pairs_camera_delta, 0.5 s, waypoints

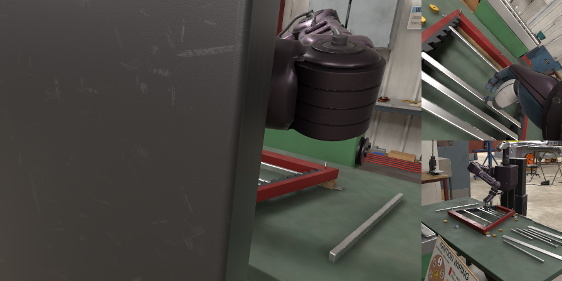R 33 40 805, -6 96 26, 62 -17 77, 14, tips 12 26 104, 20 52 105, 5 53 105, -9 35 53, -18 33 48. Base. Camera 335, 7 -96 -27

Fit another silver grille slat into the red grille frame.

position x=+2 y=-28 z=-8 rotation rx=+0.5 ry=-0.1 rz=+0.6 grip=+1 thumb thumb_x=+0 thumb_y=+0 thumb_z=+0 index index_x=+0 index_y=+0 index_z=+0 middle middle_x=+0 middle_y=+0 middle_z=+0 ring ring_x=+0 ring_y=-1 ring_z=+1 little little_x=+0 little_y=+0 little_z=+1 | base forward=+0 left=+0 turn_left=+0.0
